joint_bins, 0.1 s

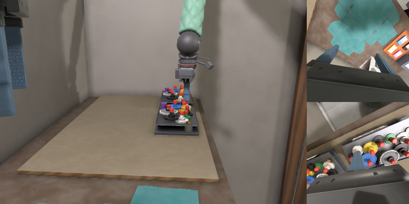R joints 7 112 -75 133 48 -28 86, 222 -612 895, 0 0 -100, 57 82 0, 0. L joints 79 28 -85 102 80 -92 74, 740 -13 1094, 0 0 -100, 0 100 0, 110. Torso joints 836. Base. Camera 693 297 1153, -33 -91 -26, -94 34 0

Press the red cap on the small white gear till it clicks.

128 126 128 127 127 128 128 0 128 128 128 128 128 128 128 255 128 128 128 128
